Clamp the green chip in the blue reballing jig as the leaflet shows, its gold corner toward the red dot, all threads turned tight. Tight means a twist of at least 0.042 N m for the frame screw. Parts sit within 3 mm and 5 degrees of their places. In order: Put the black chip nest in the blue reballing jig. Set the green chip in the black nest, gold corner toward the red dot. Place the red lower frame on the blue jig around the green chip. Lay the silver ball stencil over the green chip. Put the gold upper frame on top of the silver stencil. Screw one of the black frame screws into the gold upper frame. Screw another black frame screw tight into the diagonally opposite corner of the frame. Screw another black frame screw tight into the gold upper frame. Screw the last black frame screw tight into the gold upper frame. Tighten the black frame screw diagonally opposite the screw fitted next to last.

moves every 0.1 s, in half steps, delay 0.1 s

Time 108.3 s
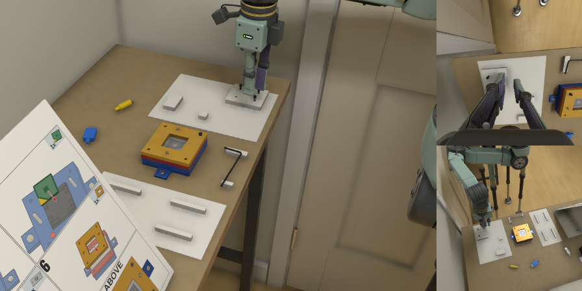C540 R521631459500600500475500403017e609585443

R509516513501478498500
R504510504501492498500
R502502501500498500500
R500500500
hold
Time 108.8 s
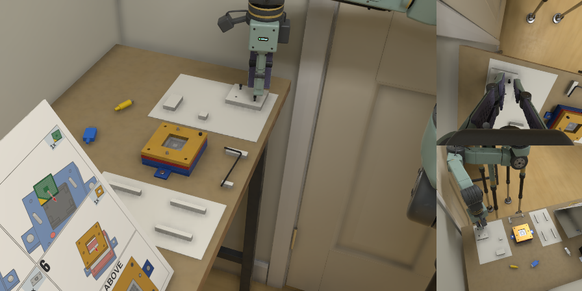C540 R523633461500600500491500400017e610587443

hold
hold
R500502500
hold
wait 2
R501510498
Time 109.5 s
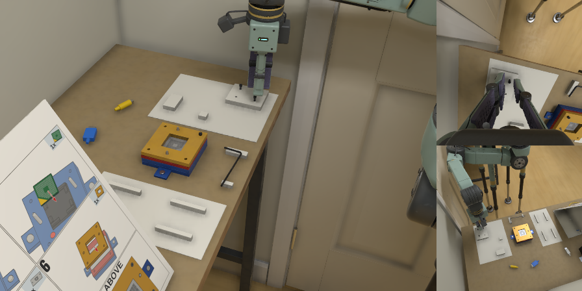C540 R522633461500600500491500400017e610587443

R501520498
R501524498
R500520500
hold
R500504500500500500483
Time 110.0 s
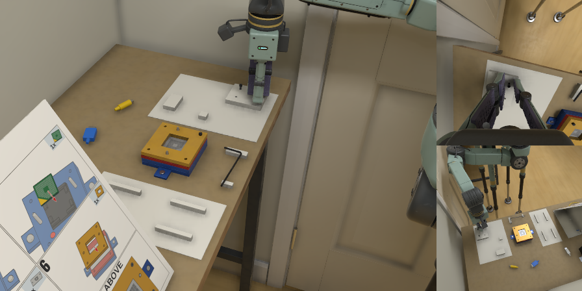C540 R522638461500600500491500400017e611589443

hold
hold
hold
hold
hold
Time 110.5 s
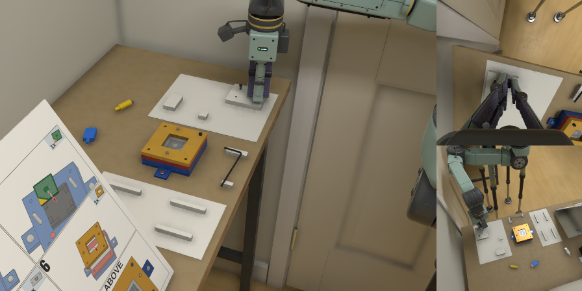C540 R522638461500600500491500400006e611589443

hold
hold
R500498500
R500484500500498500500
R498466499500490500500
